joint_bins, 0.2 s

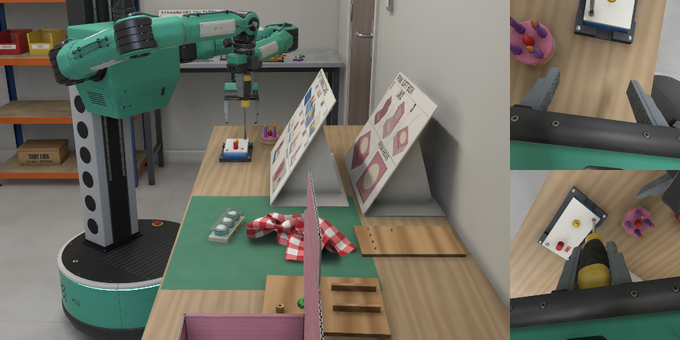R joints 107 11 -92 93 107 -90 -93, 524 59 182, 0 -1 -100, 8 100 -1, 29. L joints 93 56 -97 137 73 -60 32, 452 126 69, 29 -40 -87, -81 -59 0, 85. Torso joints 468. Base. Camera 1686 -1381 582, -58 74 -34, 79 61 -1

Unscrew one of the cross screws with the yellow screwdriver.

131 127 128 127 131 127 149 2 128 128 128 128 128 128 128 196 128 128 128 128
